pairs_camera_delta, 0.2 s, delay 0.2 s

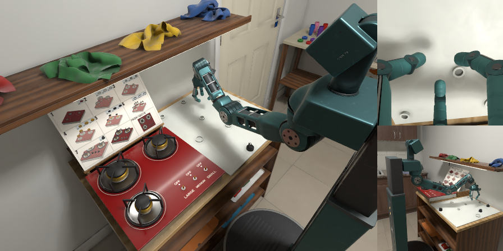R 82 -160 1260, 16 71 69, 15 67 -72, 47, tips 0 -32 152, 27 16 152, -27 16 152. Base. Camera 834, -6 -74 -67

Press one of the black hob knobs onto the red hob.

position x=+72 y=-30 z=+58 rotation rx=-1.1 ry=+1.9 rz=+6.8 grip=+1 index index_x=+0 index_y=+0 index_z=+0 middle middle_x=+0 middle_y=+0 middle_z=+0 | base forward=+0 left=+0 turn_left=+0.0
